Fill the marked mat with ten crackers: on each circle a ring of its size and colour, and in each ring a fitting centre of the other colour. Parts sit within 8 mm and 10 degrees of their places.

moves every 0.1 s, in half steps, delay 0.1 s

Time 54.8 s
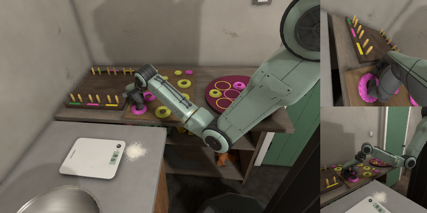C541 R457657434500600500448500585007t522536628i524572630m508552589r487548580e538627356

Ri501495499m500500496r500500496
Rt500503499i500497499m500500496r500500497
Rt500502499m500500496r500500497
Ri500498499m500500496r500501497
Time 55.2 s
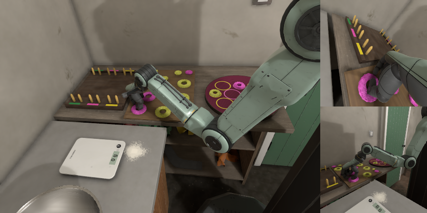C541 R457657434500600500448500585007t522537629i524572630m508553584r487548575e538627356

hold
hold
R500492500
R503482500
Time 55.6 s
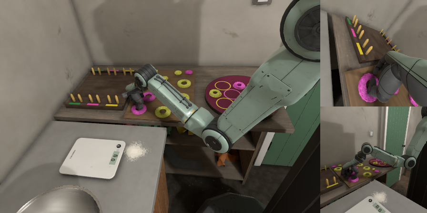C541 R457657434500600500448500585007t522537628i524572630m508552581r487549572e538627356

R508464501
R522452499500504500500
R549454497499506498500
R578462496497506500500t500503499i501497499r500501499
